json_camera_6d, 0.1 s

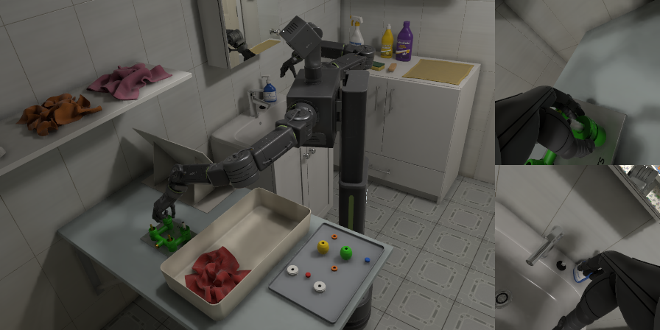R 219 -462 2144, 11 83 55, -73 -31 61, 81, tips 13 -10 103, 18 89 104, 3 90 105, -11 90 102, -24 88 86. L -306 199 1537, 11 83 55, 94 -26 20, 33, tips 13 -15 105, 20 -61 106, 6 -61 105, -9 -34 55, -18 -32 50. Base. Camera 1038, -11 -82 -55
{"right": {"position": [0.219, -0.462, 2.144], "rotation": [-0.674, 0.472, -0.568, -0.730, -0.307, 0.610], "gripper": 0.081, "thumb": [0.013, -0.010, 0.103], "index": [0.018, 0.089, 0.104], "middle": [0.003, 0.090, 0.105], "ring": [-0.011, 0.090, 0.102], "little": [-0.024, 0.088, 0.086]}, "left": {"position": [-0.306, 0.199, 1.537], "rotation": [-0.312, -0.493, 0.812, 0.943, -0.264, 0.202], "gripper": 0.033, "thumb": [0.013, -0.015, 0.105], "index": [0.020, -0.061, 0.106], "middle": [0.006, -0.061, 0.105], "ring": [-0.009, -0.034, 0.055], "little": [-0.018, -0.032, 0.050]}, "base": [0.000, 0.000, 0.000]}

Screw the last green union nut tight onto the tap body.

{"right": {"position": [0.219, -0.462, 2.144], "rotation": [-0.674, 0.472, -0.568, -0.730, -0.308, 0.610], "gripper": 0.081, "thumb": [0.013, -0.010, 0.103], "index": [0.018, 0.089, 0.104], "middle": [0.003, 0.090, 0.105], "ring": [-0.011, 0.090, 0.102], "little": [-0.024, 0.088, 0.086]}, "left": {"position": [-0.306, 0.200, 1.537], "rotation": [-0.220, -0.516, 0.828, 0.969, -0.216, 0.123], "gripper": 0.018, "thumb": [0.013, -0.024, 0.103], "index": [0.019, -0.057, 0.105], "middle": [0.005, -0.058, 0.104], "ring": [-0.008, -0.034, 0.055], "little": [-0.018, -0.033, 0.049]}, "base": [0.000, 0.000, 0.000]}
